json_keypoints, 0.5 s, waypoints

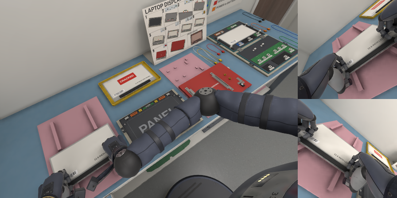R 457 221 9, 5 6 -100, 100 5 5, 2, tips 17 34 106, 19 59 109, 6 44 65, -9 41 57, -21 40 52. L 457 400 8, 5 -6 -100, -100 6 -5, 2, tips 17 -35 106, 18 -59 108, 7 -43 65, -10 -41 58, -21 -40 52. Base. Camera 216 185 634, 50 -30 -82, -57 -82 -5
{"right": {"points": [451.4, 214.8, 128.6, 446.1, 220.9, 8.3, 467.9, 222.0, 9.4], "thumb": [17.2, 34.4, 106.3], "index": [18.6, 58.8, 108.5], "middle": [6.4, 43.6, 64.5], "ring": [-9.4, 40.8, 57.3], "little": [-21.0, 39.9, 52.2]}, "left": {"points": [451.7, 406.9, 127.4, 446.6, 400.5, 7.2, 468.3, 399.2, 8.3], "thumb": [17.3, -34.5, 106.0], "index": [18.1, -59.1, 108.2], "middle": [6.7, -43.3, 65.3], "ring": [-9.8, -40.8, 58.0], "little": [-21.5, -40.3, 52.5]}, "base": [0.0, 0.0, 0.000]}

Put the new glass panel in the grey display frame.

{"right": {"points": [451.5, 214.5, 155.5, 447.4, 220.6, 35.3, 467.3, 221.5, 36.3], "thumb": [20.0, 54.9, 93.6], "index": [22.6, 39.0, 95.0], "middle": [6.4, 44.6, 62.6], "ring": [-10.0, 43.4, 55.6], "little": [-21.3, 41.7, 50.4]}, "left": {"points": [451.2, 407.7, 155.4, 447.2, 401.4, 35.2, 467.3, 400.2, 36.3], "thumb": [20.3, -54.5, 93.0], "index": [22.7, -40.3, 95.2], "middle": [6.7, -44.3, 62.8], "ring": [-9.7, -42.1, 56.1], "little": [-21.7, -41.9, 50.5]}, "base": [-0.1, 0.0, 0.000]}
